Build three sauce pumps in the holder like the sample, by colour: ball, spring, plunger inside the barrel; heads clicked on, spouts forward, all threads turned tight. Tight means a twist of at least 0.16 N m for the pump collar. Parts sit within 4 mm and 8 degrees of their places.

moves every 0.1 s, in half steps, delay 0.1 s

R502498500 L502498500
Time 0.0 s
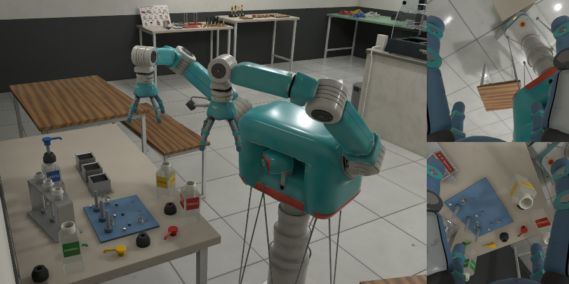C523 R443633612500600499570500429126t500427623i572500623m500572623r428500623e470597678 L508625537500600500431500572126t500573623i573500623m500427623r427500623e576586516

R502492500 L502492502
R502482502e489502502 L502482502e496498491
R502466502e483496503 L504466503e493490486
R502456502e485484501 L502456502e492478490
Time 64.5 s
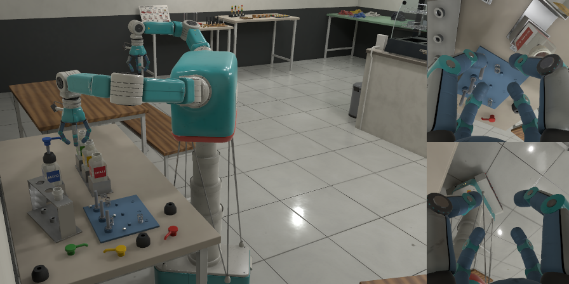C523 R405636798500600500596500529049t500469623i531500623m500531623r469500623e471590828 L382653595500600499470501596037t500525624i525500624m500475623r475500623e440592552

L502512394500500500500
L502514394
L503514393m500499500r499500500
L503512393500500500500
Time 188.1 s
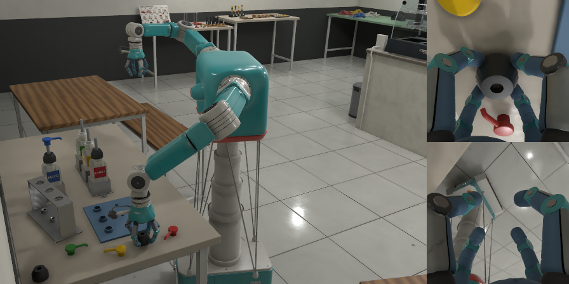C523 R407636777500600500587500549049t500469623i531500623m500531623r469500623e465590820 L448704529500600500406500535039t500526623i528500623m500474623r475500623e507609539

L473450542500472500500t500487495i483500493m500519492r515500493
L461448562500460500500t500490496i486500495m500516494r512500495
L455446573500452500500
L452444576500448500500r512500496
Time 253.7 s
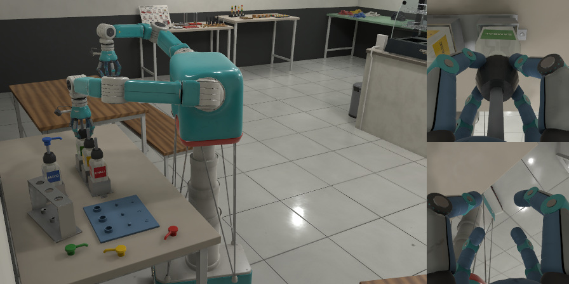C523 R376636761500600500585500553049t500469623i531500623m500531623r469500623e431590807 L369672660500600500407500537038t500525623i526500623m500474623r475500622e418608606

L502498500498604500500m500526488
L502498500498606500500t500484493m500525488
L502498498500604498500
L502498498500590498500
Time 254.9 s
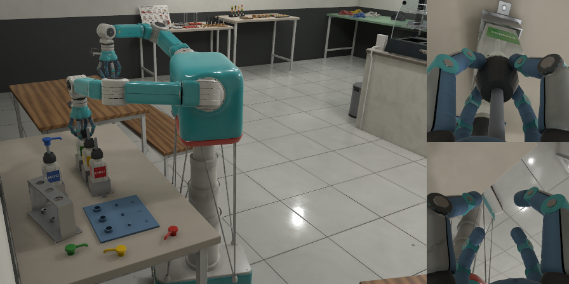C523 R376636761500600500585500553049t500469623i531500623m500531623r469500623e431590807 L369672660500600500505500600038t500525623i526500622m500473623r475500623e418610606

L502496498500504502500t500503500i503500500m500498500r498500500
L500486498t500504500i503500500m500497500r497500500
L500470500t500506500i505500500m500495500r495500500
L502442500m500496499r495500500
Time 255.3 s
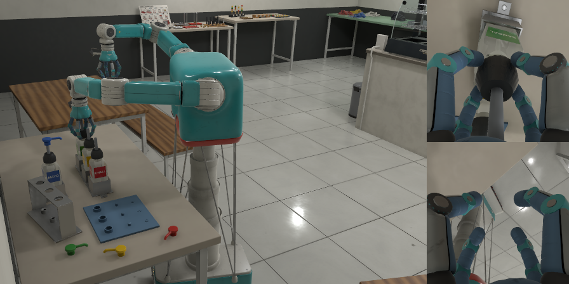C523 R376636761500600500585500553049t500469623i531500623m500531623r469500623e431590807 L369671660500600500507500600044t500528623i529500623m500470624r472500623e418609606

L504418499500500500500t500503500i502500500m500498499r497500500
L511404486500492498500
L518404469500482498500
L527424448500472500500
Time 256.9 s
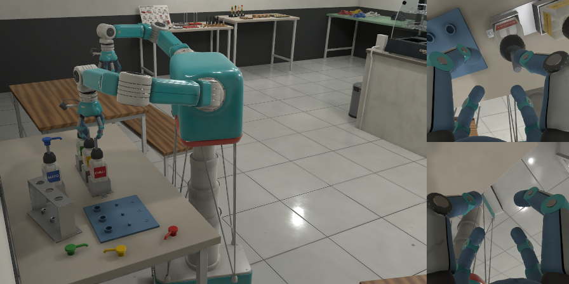C523 R376636761500600500585500553049t500469623i531500623m500531623r469500623e431590807 L396649602500600500416499555050t500531623i532500623m500468623r469500623e446591549

L544540411498452500500t500499500r501500500
L544542411500452500500t500501500i499500500m500501500r500500499
L544542411500452500500t500501500
L544540411500454500500
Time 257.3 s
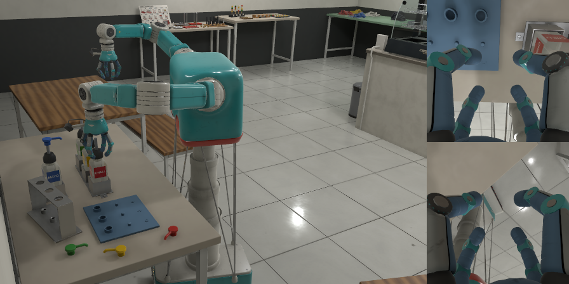C523 R376636761500600500585500553049t500469623i531500623m500531623r469500623e431590807 L405659583500600500402500521049t500530623i532500623m500468623r469500623e462594538

L544540413500454500500t500499500r501500500
L544540413498452500500t500499500e565500480
L544542409498452500500e560500485
L544540409500452502500e562500488
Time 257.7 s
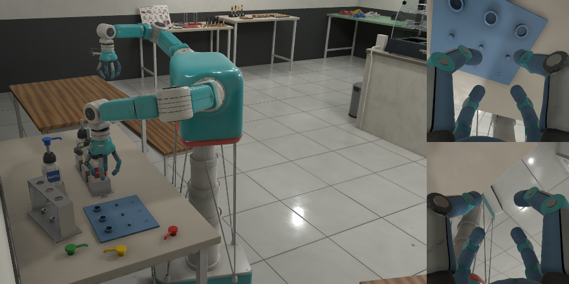C523 R376636761500600500585500553049t500469623i531500623m500531623r469500623e431590807 L414668563500600500401500485048t500531623i531500623m500469623r470500623e477596532

L544540411500452500500t500499500
L544540411500452500500i499500500m500501500
L544542411500454500500
L544540413500454502500
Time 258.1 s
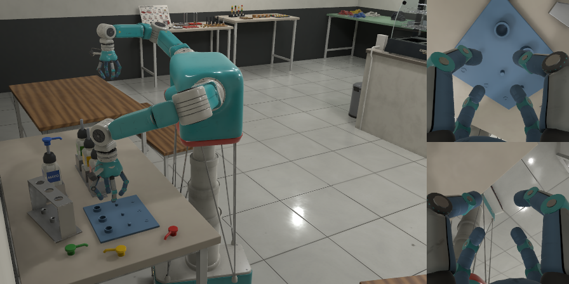C523 R376636761500600500585500553049t500469623i531500623m500531623r469500623e431590807 L423678544500600500413500451047t500530623i531500623m500469623r470500623e489596530

L543540415498454500500t500499500
L540536422498458500500t500501500
L534532433500464500500t500501500
L521528457500476500500
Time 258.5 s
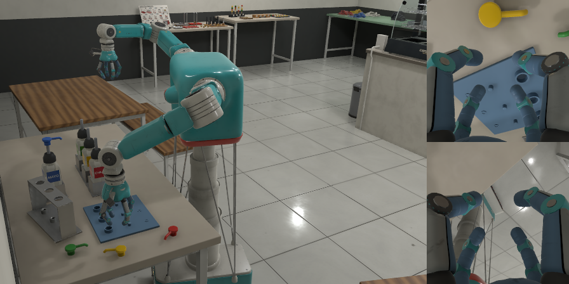C523 R376636761500600500585500553049t500469623i531500623m500531623r469500623e431590807 L431686527500600500432500427046t500529623i530500623m500470623r470500623e495597529

L510524480
L503514494498498500500t500499500
hold
L500496502500500502500
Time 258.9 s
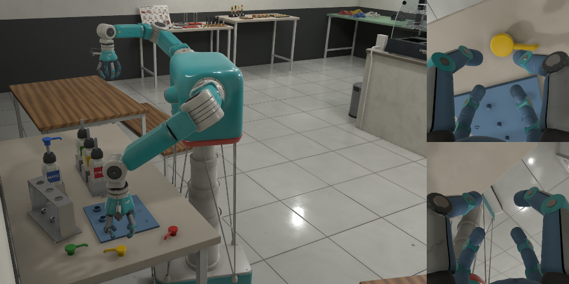C523 R376636761500600500585500553049t500469623i531500623m500531623r469500623e431590807 L434692519500600500443500418047t500530623i530500623m500470623r470500623e495599529

L502496500
L502496500500500500500
hold
hold
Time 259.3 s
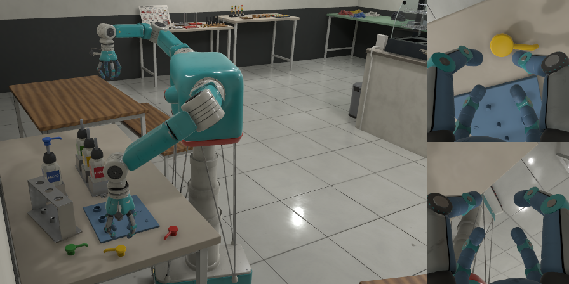C523 R376636761500600500585500553049t500469623i531500623m500531623r469500623e431590807 L434692519500600500443500418046t500529623i530500623m500470623r470500623e495599529

L499510494
L498524487
L498538481
L498546481t500496500i497500500m500503500r503500500
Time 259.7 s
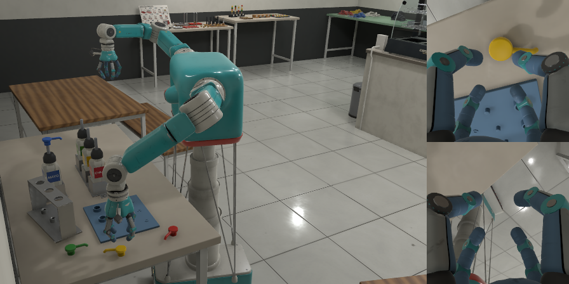C523 R376636761500600500585500553049t500469623i531500623m500531623r469500623e431590807 L434695518500600500443500418046t500529623i530500623m500470623r470500623e493600529

L498542487t500495500i496500500m500504500r504500500
L501530496t500495500
L502514500t500495500i496500500m500504500r504500500
Lt500495500i496500500m500504500r504500500e494498501
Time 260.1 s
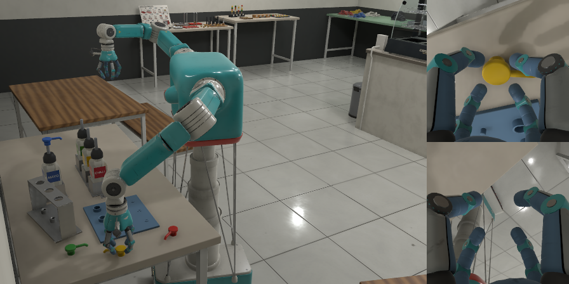C523 R376636761500600500585500553049t500469623i531500623m500531623r469500623e431590807 L433704515500600500443500418039t500525623i527500623m500473623r473500623e489605528

Lt500495500i496500500m500504500r504500500
Lt500495500i496500500m500504500r504500500
Lt500495500i496500500m500504500r504500500
Lt500499500i496500500m500502500r504500500
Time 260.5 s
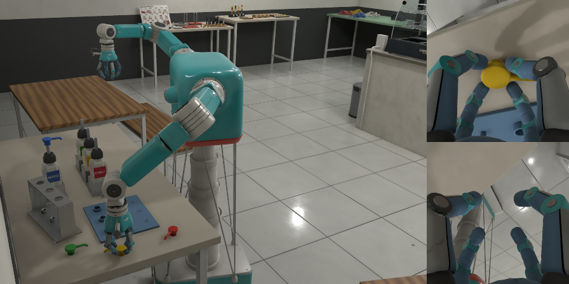C523 R376636761500600500585500553049t500469623i531500623m500531623r469500623e431590807 L433704515500600500443500418029t500519623i523500623m500477623r477500623e489605529

L502496500i498500500m500499500r504500500
L502486500t500501499i501500500r504500500
L500472502500502500500t500494497i493500497m500508497r506500497
L496460509500508500500t500483492i478500489m500523489r521500489
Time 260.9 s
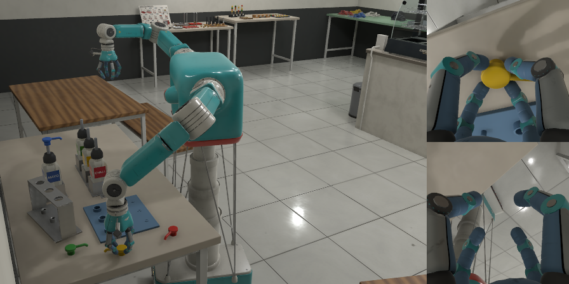C523 R376636761500600500585500553049t500469623i531500623m500531623r469500623e431590807 L433703515500600500443500418030t500519623i522500623m500476623r480500623e489604529

L489454524500516500500t500479489i471500483m500529484r526500483
L478452549500530500500
L470450571502546500500r524500485
L463448584502556498500r523500486
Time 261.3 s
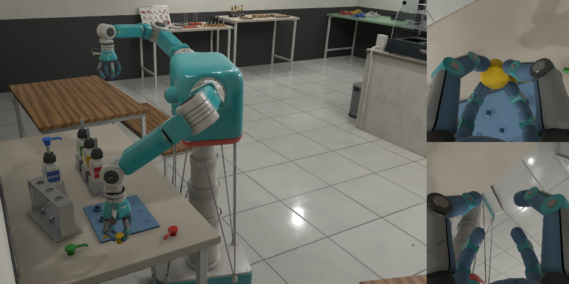C523 R376636761500600500585500553049t500469623i531500623m500531623r469500623e431590807 L431695521500600500433500426024t500516622i520500623m500478622r483500622e491601529

L462446588500558498500
L459446592500558500500
L459444592500558500500
L462446590502558500500e460488508
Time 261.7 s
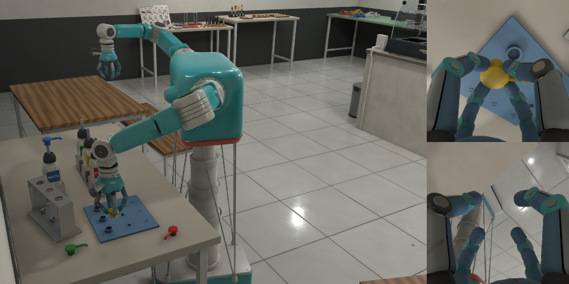C523 R376636761500600500585500553049t500469623i531500623m500531623r469500623e431590807 L423683540500600500408500460024t500516622i520500623m500478622r483500622e488598530

L462446590502558500500
L460446590500558500500
L460446590500560500500
L462444590502558498500
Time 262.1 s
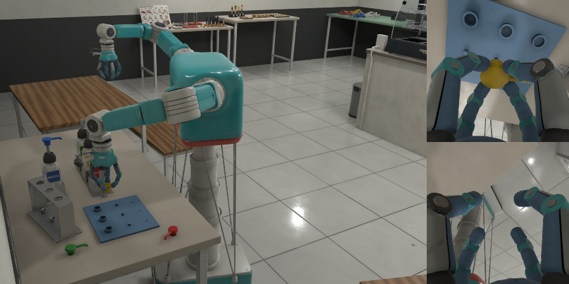C523 R376636761500600500585500553049t500469623i531500623m500531623r469500623e431590807 L415672559500600500400500504024t500516622i520500623m500478622r483500622e478596532

L462444590502558498500
L462444590500558500500
L461446592500558500500e430484535
L461446592500560500500e428480543
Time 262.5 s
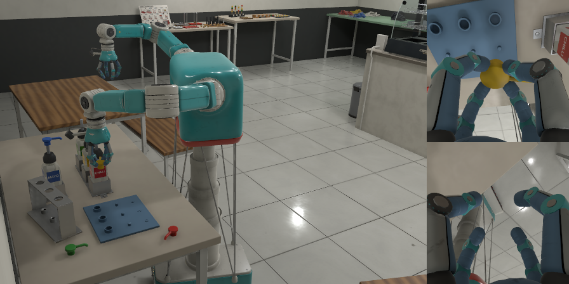C523 R376636761500600500585500553049t500469623i531500623m500531623r469500623e431590807 L406660579500600500411500546024t500516622i520500623m500478622r483500622e464595537

L460446590502560500500
L461448592502560500500
L461452592500560500500i472499484r522499487
L459460596500562500500
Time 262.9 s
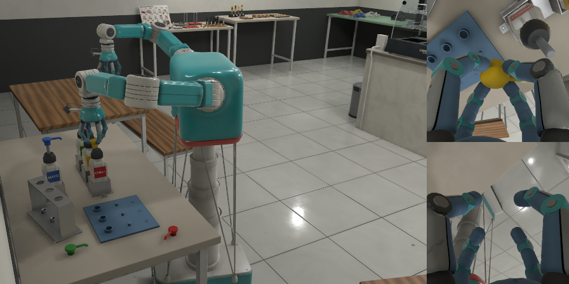C523 R376636761500600500585500553049t500469623i531500623m500531623r469500623e431590807 L398649599500600500441500581024t500516622i520500623m500478622r483500622e449591547

L458468600500562500500
L458476600500564500500
L458480598502564502500
L465484585502556502500
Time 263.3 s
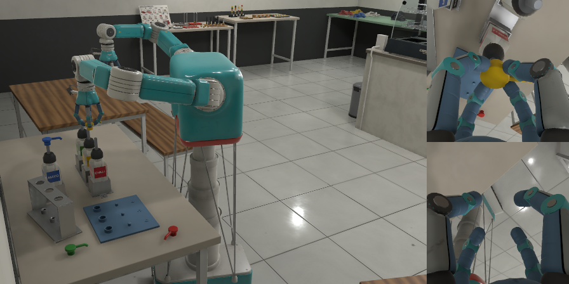C523 R376636761500600500585500553049t500469623i531500623m500531623r469500623e431590807 L389642620501600500484500599024t500516622i520500623m500478622r483500622e434590563

L473490566500544500500
L484504542500528500500
L494514519500514500500
L499512504
